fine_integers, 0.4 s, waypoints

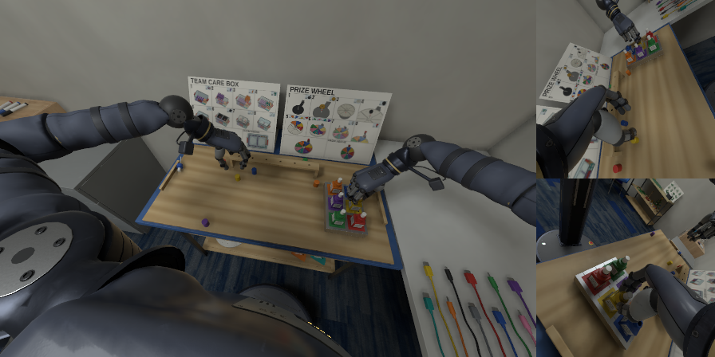R 533 -134 97, 0 -1 -100, -61 79 -1, 18, tips 15 30 124, 24 64 125, 6 64 125, -10 40 65, -21 40 58. L 431 281 192, 0 0 -100, -57 82 0, 34, tips 15 -22 125, 23 -71 125, 6 -71 126, -10 -40 66, -22 -39 60. Base. Head 23 53. Camera 119 30 625, 56 24 -79, 39 -92 0
53259,-13437,9661,10184,-29694,163,1847,1462,3020,12385,2380,6362,12505,635,6372,12487,-973,4014,6515,-2112,3962,5837,43052,28080,19154,9429,-29967,-64,3439,1452,-2189,12473,2344,-7109,12506,608,-7147,12550,-967,-3997,6616,-2151,-3871,5992,0,0,0,4005,9175

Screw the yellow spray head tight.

53235,-13561,9667,-2746,-31297,77,237,1772,5525,11451,2167,5058,12100,584,5149,11957,-970,4008,6086,-2102,3964,5452,43034,28018,19214,9434,-29975,-76,3427,1469,-2251,12426,2342,-7113,12504,603,-7080,12551,-975,-4023,6562,-2132,-3866,5988,1,1,5,4001,9175
